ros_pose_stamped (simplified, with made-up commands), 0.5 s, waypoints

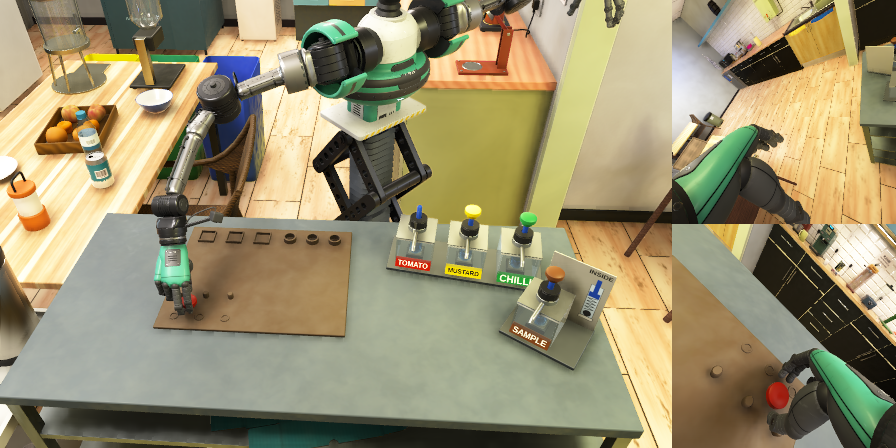R 179 -784 36, -2 0 -100, 83 -56 -1, 49, tips 15 15 124, 24 79 126, 6 79 125, -10 40 66, -21 39 59. L 381 399 464, 0 0 -100, -100 0 0, 96, tips 15 12 123, 21 -106 124, 4 -106 125, -13 -107 122, -28 -104 102. Base. Camera 1083 -1080 985, -59 49 -64, 65 76 -1
right_pose: {position: {x: 0.1785, y: -0.7838, z: 0.0356}, orientation: {x: -0.883, y: -0.470, z: 0.008, w: 0.003}}
right_gripper: {position: 0.0494}
right_thumb: {thumb_x: 0.0149, thumb_y: 0.0148, thumb_z: 0.1241}
right_index: {index_x: 0.0236, index_y: 0.0790, index_z: 0.1256}
right_middle: {middle_x: 0.0063, middle_y: 0.0793, middle_z: 0.1250}
right_ring: {ring_x: -0.0101, ring_y: 0.0401, ring_z: 0.0660}
right_little: {little_x: -0.0211, little_y: 0.0390, little_z: 0.0592}
left_pose: {position: {x: 0.3806, y: 0.3992, z: 0.4637}, orientation: {x: 0.707, y: -0.707, z: 0.000, w: 0.001}}
left_gripper: {position: 0.0960}
left_thumb: {thumb_x: 0.0151, thumb_y: 0.0120, thumb_z: 0.1231}
left_index: {index_x: 0.0211, index_y: -0.1057, index_z: 0.1242}
left_middle: {middle_x: 0.0040, middle_y: -0.1062, middle_z: 0.1253}
left_ring: {ring_x: -0.0125, ring_y: -0.1069, ring_z: 0.1216}
left_little: {little_x: -0.0281, little_y: -0.1044, little_z: 0.1022}
base: {forward: 0.0000, left: 0.0000, turn_left: 0.000}

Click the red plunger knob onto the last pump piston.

right_pose: {position: {x: 0.1786, y: -0.7839, z: 0.0282}, orientation: {x: -0.884, y: -0.467, z: 0.007, w: 0.002}}
right_gripper: {position: 0.0330}
right_thumb: {thumb_x: 0.0149, thumb_y: 0.0221, thumb_z: 0.1242}
right_index: {index_x: 0.0236, index_y: 0.0680, index_z: 0.1256}
right_middle: {middle_x: 0.0063, middle_y: 0.0704, middle_z: 0.1250}
right_ring: {ring_x: -0.0102, ring_y: 0.0402, ring_z: 0.0653}
right_little: {little_x: -0.0207, little_y: 0.0391, little_z: 0.0594}
left_pose: {position: {x: 0.3805, y: 0.3994, z: 0.4645}, orientation: {x: 0.707, y: -0.707, z: -0.001, w: 0.000}}
base: {forward: -0.0001, left: -0.0002, turn_left: 0.000}
